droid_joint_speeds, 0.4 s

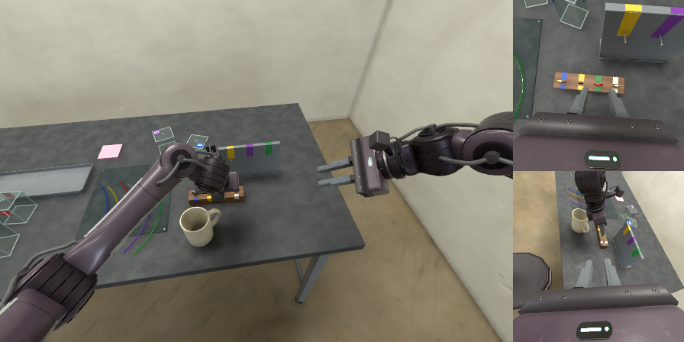R joints -11 87 10 124 -44 19 -140, 460 -209 262, 37 68 -63, 91 -14 38, 22. L joints 44 16 -48 84 -69 -67 -67, 589 35 96, 50 -1 -87, -3 -100 0, 38. Torso joints 780. Base. Camera 133 -13 669, 66 -9 -74, -13 -99 0

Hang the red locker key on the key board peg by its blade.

[0.32, -0.49, -0.15, 0.10, -0.50, -0.02, -0.29, 0.80, 0.00, 0.00, 0.01, 0.00, -0.01, -0.01, 0.00, 0.65, -0.001, 0.000, 0.000, 0.000]
